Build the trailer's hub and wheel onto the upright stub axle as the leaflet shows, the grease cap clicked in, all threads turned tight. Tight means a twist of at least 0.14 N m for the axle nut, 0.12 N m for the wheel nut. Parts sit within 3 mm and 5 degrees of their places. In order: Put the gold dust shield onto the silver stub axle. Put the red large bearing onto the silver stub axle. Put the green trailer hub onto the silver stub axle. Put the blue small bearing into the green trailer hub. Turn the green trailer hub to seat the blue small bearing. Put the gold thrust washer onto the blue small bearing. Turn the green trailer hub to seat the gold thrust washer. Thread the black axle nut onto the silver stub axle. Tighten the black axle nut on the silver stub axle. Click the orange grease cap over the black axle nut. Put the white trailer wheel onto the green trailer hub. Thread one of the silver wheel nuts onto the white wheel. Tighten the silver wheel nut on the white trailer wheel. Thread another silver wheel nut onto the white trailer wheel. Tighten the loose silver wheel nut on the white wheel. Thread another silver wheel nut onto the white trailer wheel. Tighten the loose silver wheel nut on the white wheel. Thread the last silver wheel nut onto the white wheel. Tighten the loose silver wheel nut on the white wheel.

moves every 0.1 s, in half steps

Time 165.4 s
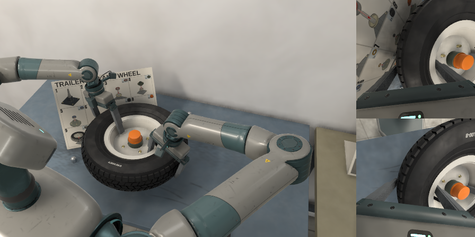C546 R484742422480597515425476561125e564656363 L428742467519597485577476441125e333665457

hold
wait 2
R486486508 L515486486
R486496508 L515496486
R486504508 L515504486
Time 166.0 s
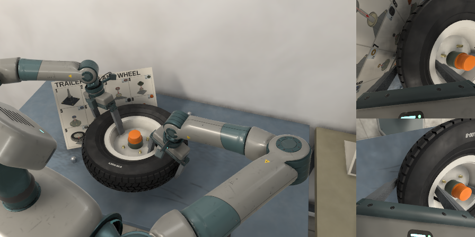C546 R484743422480597515425476561125e564657363 L428743467519597485577476441125e333666457

R486506505 L513504488
R493500500 L508498491
R498498497 L503496498
R499496496 L500498497
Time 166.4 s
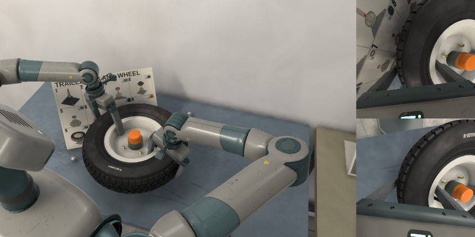C546 R484744422481597516424475560125e564658363 L428744467519597485576476439125e333666457

R499498496501502502510 L500498497498498497510
hold
R501494494 L500494497
R505474494 L497476502
